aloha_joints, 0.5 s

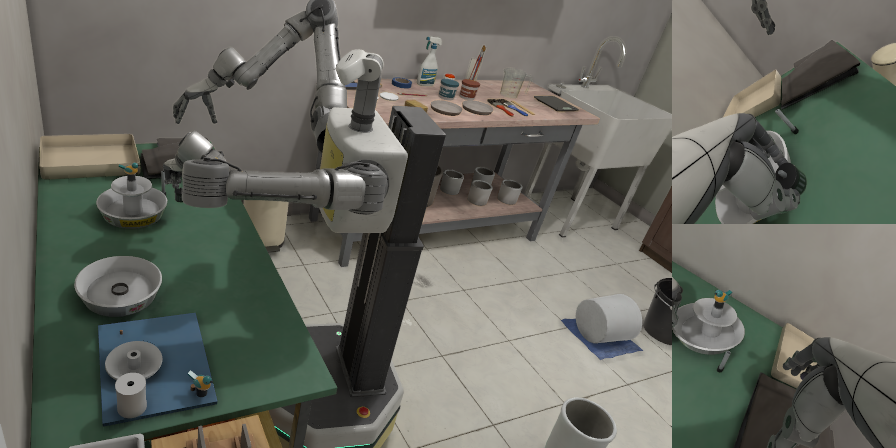R joints 7 136 -26 134 77 -20 58, 489 -464 234, 0 0 -100, 100 0 0, 104, tips 9 -10 133, 25 112 135, 7 113 135, -11 113 131. L joints 92 25 -91 109 54 -47 59, 540 -189 105, 1 0 -100, -50 87 -1, 17, tips 14 -26 134, 16 -70 135, 7 -48 68, -11 -46 60. Torso joints 654. Base. Camera 522 1380 1008, -26 -81 -53, -97 21 15
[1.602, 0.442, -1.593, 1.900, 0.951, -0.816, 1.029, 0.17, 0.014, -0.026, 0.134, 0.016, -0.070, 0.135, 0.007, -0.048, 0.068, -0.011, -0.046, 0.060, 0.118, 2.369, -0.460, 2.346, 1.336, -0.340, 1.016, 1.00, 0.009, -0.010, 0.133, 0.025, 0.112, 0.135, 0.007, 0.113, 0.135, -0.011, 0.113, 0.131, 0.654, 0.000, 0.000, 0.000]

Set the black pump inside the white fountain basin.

[1.597, 0.716, -1.635, 1.986, 1.082, -0.691, 0.815, 0.02, 0.014, -0.040, 0.130, 0.018, -0.057, 0.132, 0.007, -0.048, 0.068, -0.011, -0.046, 0.061, 0.118, 2.369, -0.461, 2.346, 1.335, -0.340, 1.015, 1.00, 0.009, -0.010, 0.133, 0.025, 0.112, 0.135, 0.007, 0.113, 0.135, -0.011, 0.113, 0.131, 0.655, 0.000, 0.000, 0.000]
